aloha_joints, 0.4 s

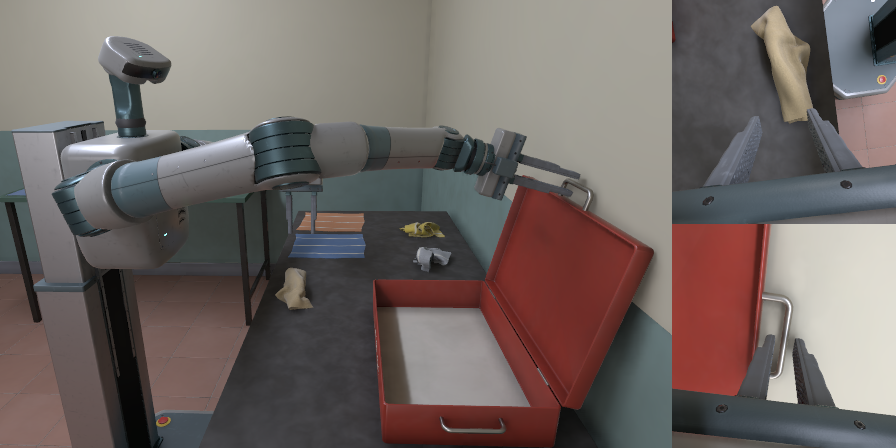R joints 108 21 -111 65 -142 41 -9, 995 -167 414, 96 0 -27, 27 0 96, 24. L joints 59 66 -48 137 -83 94 -22, 412 274 161, 0 -26 -97, -100 0 0, 59. Torso joints 656. Base. Camera 580 -1066 625, -4 95 -31, 100 4 -1
[1.027, 1.148, -0.831, 2.393, -1.453, 1.644, -0.387, 0.46, 1.884, 0.361, -1.936, 1.140, -2.477, 0.718, -0.159, 0.19, 0.656, 0.000, 0.000, 0.000]

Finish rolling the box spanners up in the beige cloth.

[1.027, 1.148, -0.831, 2.393, -1.453, 1.644, -0.387, 0.46, 1.912, 0.413, -1.925, 1.275, -2.507, 0.793, -0.119, 0.19, 0.656, 0.000, 0.000, 0.000]
